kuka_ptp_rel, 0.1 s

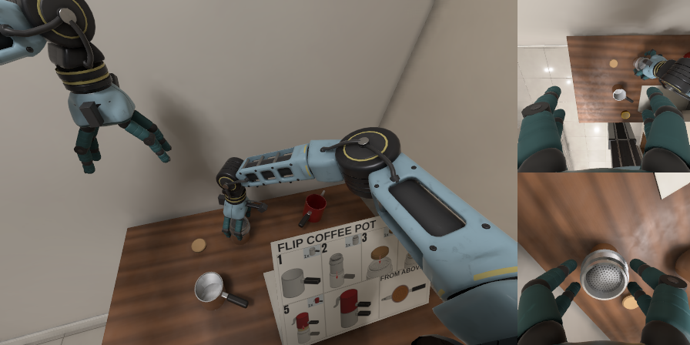R joints 91 10 -120 71 -79 62 86, 516 -45 78, 0 0 -100, -88 48 0, 71, tips 19 -44 131, 19 43 131, -19 43 131, -19 -43 131. L joints 124 32 -105 82 -62 97 -42, 502 150 408, 0 0 -100, 0 -100 0, 112, tips 19 66 131, 19 -66 131, -19 -66 131, -19 66 131. Torso joints 819. Base. Camera 135 -19 664, 71 -17 -69, -23 -97 0

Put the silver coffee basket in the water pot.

R: GRIP(67.7)
R: SET_thumb({thumb_x 0.0, thumb_y 6.3, thumb_z 0.2})
R: SET_index({index_x 0.0, index_y -6.2, index_z 0.0})
R: SET_middle({middle_x 0.0, middle_y -6.2, middle_z 0.0})
R: SET_ring({ring_x 0.0, ring_y 6.2, ring_z 0.0})
